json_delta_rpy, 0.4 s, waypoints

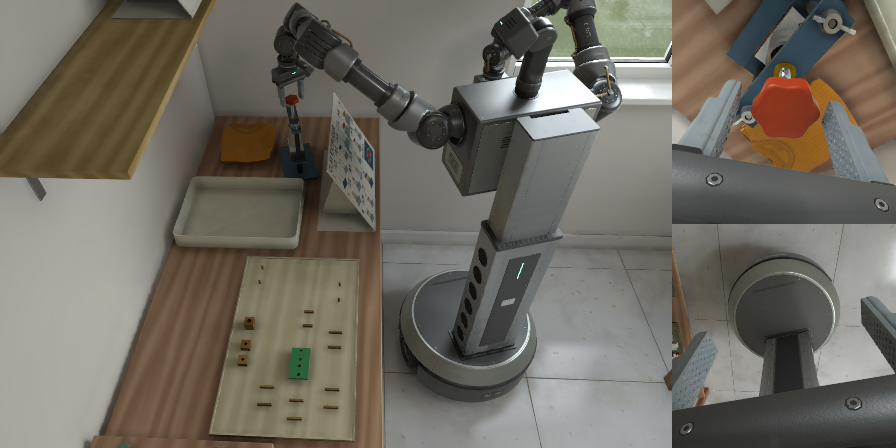R 378 -87 995, 0 0 -100, 0 -100 0, 110. L 468 587 1085, 0 0 -100, -42 91 0, 63. Base. Camera -1020 764 2063, 67 -14 -73, -23 -97 -2

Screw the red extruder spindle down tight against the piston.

{"right": {"position": {"x": 0.0, "y": -0.1, "z": 0.0}}, "left": {"position": {"x": 0.3, "y": 0.3, "z": -0.3}, "rotation": {"roll": 0.0, "pitch": 0.0, "yaw": -0.1}, "grip": 0.54}}
